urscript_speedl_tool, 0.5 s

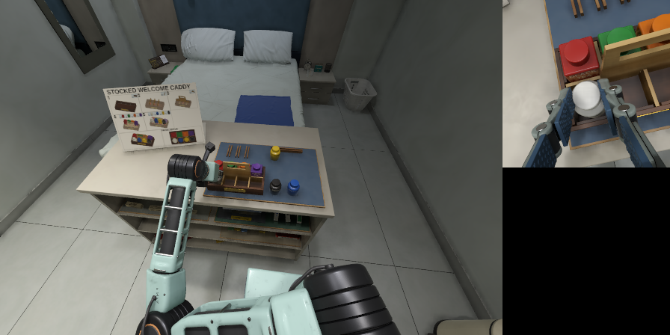R -148 588 463, 7 82 57, 99 0 -11, 32. Base. Camera 1462, 0 76 64, 100 0 0

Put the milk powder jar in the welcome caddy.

speedl(in_tool([-0.001, 0.000, 0.002, 0.00, 0.00, 0.00]), a=5)
rq_move(177)
set_base([0.000, 0.000, 0.000])
